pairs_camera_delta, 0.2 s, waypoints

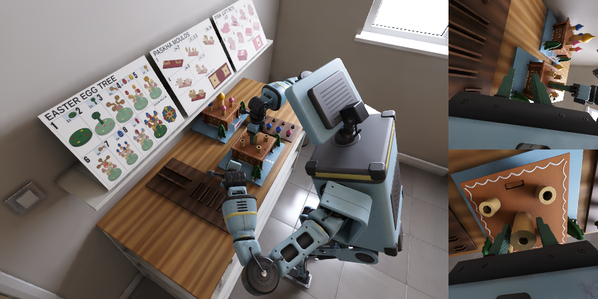R 158 -60 1238, 1 68 74, 51 -64 58, 49. L 12 92 1051, -13 -10 99, 37 -93 -5, 33. Base. Camera 1858, -1 -68 -74

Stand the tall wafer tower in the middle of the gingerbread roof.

R: rotation rx=+0.2 ry=-0.1 rz=+0.0 grip=+3 | L: position x=+0 y=+0 z=-1 rotation rx=+0.3 ry=-0.2 rz=-0.3 | base forward=+0 left=+0 turn_left=+0.0
